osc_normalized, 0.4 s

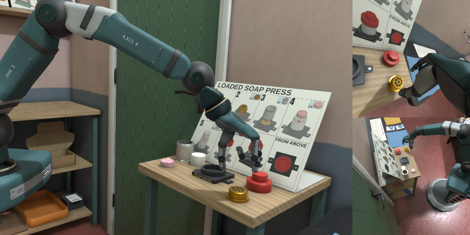R 696 -3 86, 0 0 -100, 100 -3 0, 41, tips 15 9 125, 15 85 125, 6 44 74. Camera 583 -729 324, -6 98 -17, 100 7 5

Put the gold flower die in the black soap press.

[0.014, 0.006, -0.059, 0.000, 0.000, 0.000, 0.15, 0.000, 0.000, 0.000, 0.000, 0.000, 0.000, 0.000, 0.000, 0.000]
